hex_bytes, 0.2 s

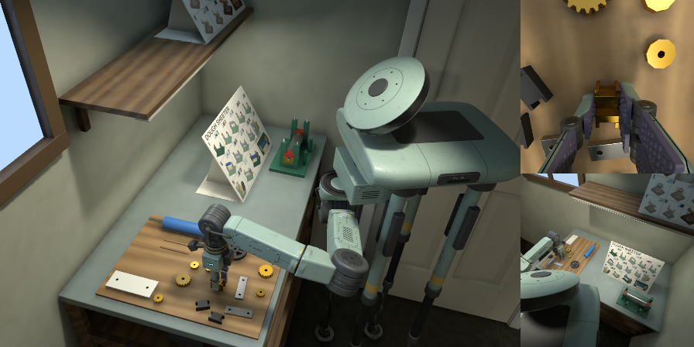R -95 1043 832, 0 100 0, 32 0 95, 23. Base. Camera 1082, 2 61 79, 100 -3 0

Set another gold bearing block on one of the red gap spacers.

7FD853735800800800E5D800800800
